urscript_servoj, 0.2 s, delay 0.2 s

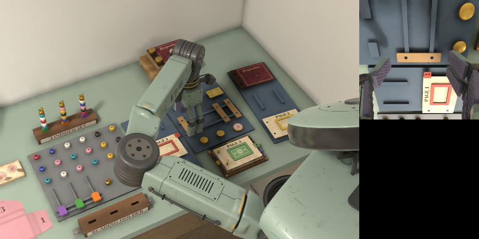R joints -24 101 88 99 79 91 37, 690 -223 49, -1 0 -100, -93 37 1, 91. Torso joints 618. Base. Camera -27 692 1328, 42 -52 -74, -76 -64 2
servoj([-0.4272, 1.7591, 1.5328, 1.7244, 1.3746, 1.5830, 0.6459])
rq_move(63)
set_torso([0.618])
set_base([0.000, 0.000, 0.0000])

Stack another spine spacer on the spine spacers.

servoj([-0.4285, 1.7535, 1.5405, 1.7311, 1.3864, 1.5725, 0.6430])
set_base([0.000, 0.000, 0.0001])
